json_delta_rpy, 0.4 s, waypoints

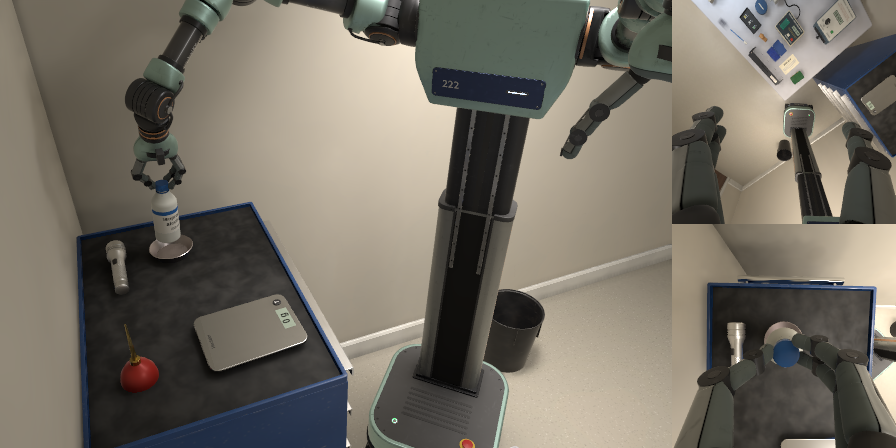R 416 -652 200, -22 -26 -94, -76 65 0, 19, tips 0 -18 144, 12 17 145, -12 20 146. L 659 236 547, 0 0 -100, 0 -100 0, 126, tips 0 75 145, 12 -74 147, -12 -74 147. Camera 1272 130 808, -77 -32 -55, -38 92 1

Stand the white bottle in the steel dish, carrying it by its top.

{"right": {"position": {"x": 1.4, "y": 0.3, "z": -9.8}, "rotation": {"roll": 0.0, "pitch": -0.1, "yaw": -0.1}, "grip": 0.04, "thumb": {"thumb_x": 0.0, "thumb_y": 18.7, "thumb_z": -8.4}, "index": {"index_x": 0.0, "index_y": -13.5, "index_z": -5.6}, "middle": {"middle_x": 0.0, "middle_y": -17.8, "middle_z": -6.8}}, "left": {"position": {"x": -0.3, "y": 0.5, "z": -0.2}, "rotation": {"roll": -0.1, "pitch": -0.1, "yaw": 0.0}}}
